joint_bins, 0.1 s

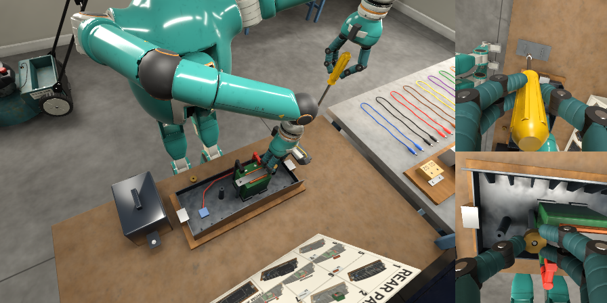R joints 113 13 -98 60 115 -76 147, 478 99 150, 1 -3 -100, 14 -99 3, 12, tips 0 -14 143, 12 16 146, -12 15 145. L joints 109 86 -72 103 -64 106 54, 391 318 364, 0 0 -100, 99 16 0, 13, tips 0 16 145, 12 -12 145, -12 -16 146. Torso joints 487. Base. Camera 704 -227 742, -46 31 -83, 47 88 6

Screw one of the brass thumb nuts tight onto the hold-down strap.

128 128 128 128 128 128 134 0 128 128 128 128 128 128 128 128 128 128 128 128 128 128 128 128 0 128 128 128 128 128 128 128 128 128 128 128 128 128
